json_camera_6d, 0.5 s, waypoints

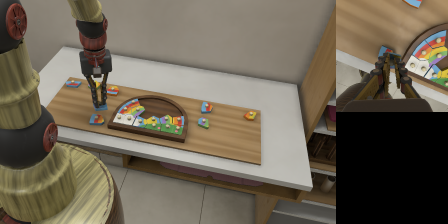R -230 -42 1067, -6 75 66, 96 -13 24, 9. Base. Camera 792, 5 -74 -67
{"arm": {"position": [-0.230, -0.042, 1.067], "rotation": [-0.270, -0.653, 0.708, 0.961, -0.134, 0.242], "gripper": 0.009}, "base": [0.000, 0.000, 0.000]}

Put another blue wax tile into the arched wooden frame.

{"arm": {"position": [-0.176, -0.042, 1.073], "rotation": [0.545, -0.534, 0.647, 0.837, 0.396, -0.378], "gripper": 0.000}, "base": [0.000, 0.000, 0.000]}
